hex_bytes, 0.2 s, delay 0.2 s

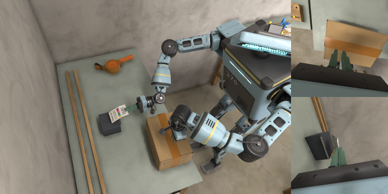R -78 1068 723, -93 10 -36, -8 -100 -5, 0. L 174 984 501, 0 100 -1, -26 1 97, 14. Base. Camera 1211, 2 79 61, 100 -3 0

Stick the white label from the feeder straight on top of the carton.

8AA87A76B8D7A0A77DFFF800800800800800800DFB800800800
